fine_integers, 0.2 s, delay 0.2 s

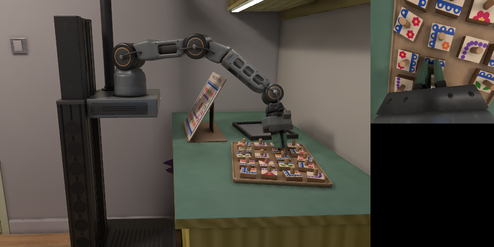R 635 -302 46, 10 -39 -92, -97 -25 0, 11. Base. Camera 247 -1405 406, 4 97 -24, 100 -4 0
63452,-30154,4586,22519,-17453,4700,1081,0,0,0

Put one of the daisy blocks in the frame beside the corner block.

63839,-28697,9387,23433,-16425,4927,0,12,0,5
